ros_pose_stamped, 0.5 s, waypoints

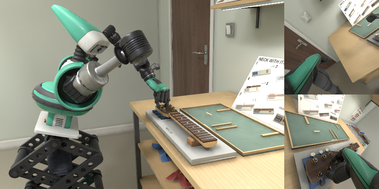R 472 -135 69, -1 0 -100, 58 -82 0, 13, tips 14 27 125, 15 65 125, 7 44 66, -10 41 59, -22 41 54. L 403 231 224, 0 0 -100, -100 0 0, 96, tips 15 12 123, 21 -106 124, 4 -106 125, -13 -107 122, -28 -104 102. Base. Camera 88 -1277 432, 24 94 -25, 97 -26 -5
right_pose: {position: {x: 0.4718, y: -0.1347, z: 0.0685}, orientation: {x: -0.953, y: -0.303, z: 0.002, w: 0.001}}
right_gripper: {position: 0.0126}
right_thumb: {thumb_x: 0.0142, thumb_y: 0.0266, thumb_z: 0.1246}
right_index: {index_x: 0.0152, index_y: 0.0648, index_z: 0.1254}
right_middle: {middle_x: 0.0067, middle_y: 0.0437, middle_z: 0.0662}
right_ring: {ring_x: -0.0099, ring_y: 0.0413, ring_z: 0.0595}
right_little: {little_x: -0.0217, little_y: 0.0406, little_z: 0.0535}
left_pose: {position: {x: 0.4031, y: 0.2308, z: 0.2237}, orientation: {x: -0.708, y: 0.706, z: 0.001, w: 0.001}}
left_gripper: {position: 0.0960}
left_thumb: {thumb_x: 0.0151, thumb_y: 0.0120, thumb_z: 0.1231}
left_index: {index_x: 0.0211, index_y: -0.1057, index_z: 0.1242}
left_middle: {middle_x: 0.0040, middle_y: -0.1062, middle_z: 0.1253}
left_ring: {ring_x: -0.0125, ring_y: -0.1069, ring_z: 0.1215}
left_little: {little_x: -0.0281, little_y: -0.1044, little_z: 0.1022}
base: {forward: 0.0000, left: 0.0000, turn_left: 0.000}

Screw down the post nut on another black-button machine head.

right_pose: {position: {x: 0.4721, y: -0.1328, z: 0.0703}, orientation: {x: -0.634, y: -0.773, z: 0.001, w: 0.001}}
right_gripper: {position: 0.0131}
right_thumb: {thumb_x: 0.0148, thumb_y: 0.0271, thumb_z: 0.1246}
right_index: {index_x: 0.0149, index_y: 0.0655, index_z: 0.1254}
right_middle: {middle_x: 0.0062, middle_y: 0.0434, middle_z: 0.0726}
right_ring: {ring_x: -0.0098, ring_y: 0.0405, ring_z: 0.0650}
right_little: {little_x: -0.0214, little_y: 0.0393, little_z: 0.0579}
left_pose: {position: {x: 0.4031, y: 0.2302, z: 0.2242}, orientation: {x: -0.707, y: 0.707, z: 0.000, w: 0.000}}
base: {forward: -0.0001, left: -0.0001, turn_left: 0.000}
